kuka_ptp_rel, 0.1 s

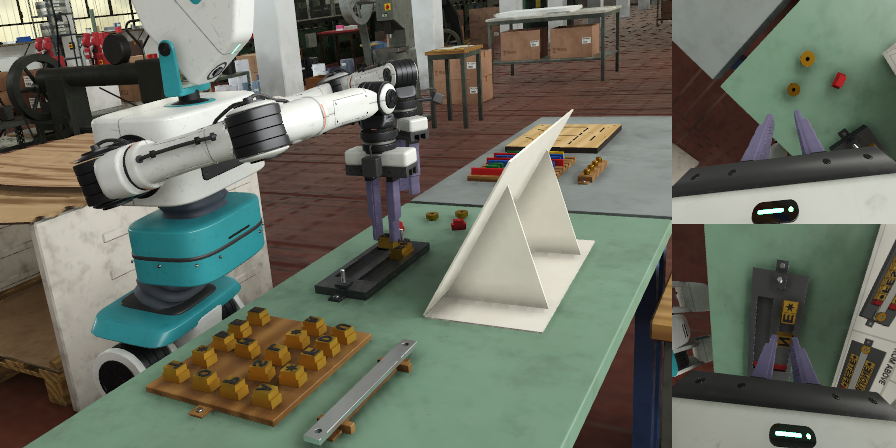R joints 103 2 -94 81 -76 89 -4, 433 55 63, 0 -1 -100, 99 -14 0, 24. L joints 105 74 -91 116 99 -100 -89, 381 354 73, 0 1 -100, 76 -66 -1, 38. Torso joints 288. Camera 908 -1158 496, -41 86 -30, 91 40 -10

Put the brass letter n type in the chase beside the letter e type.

R: PTP_REL {A1 -0.91, A2 -0.16, A3 -0.65, A4 0.08, A5 -0.76, A6 -0.84, A7 0.13}
R: GRIP(15.3)
L: PTP_REL {A1 -0.02, A2 0.02, A3 -0.02, A4 -0.04, A5 -0.01, A6 0.03, A7 -0.06}
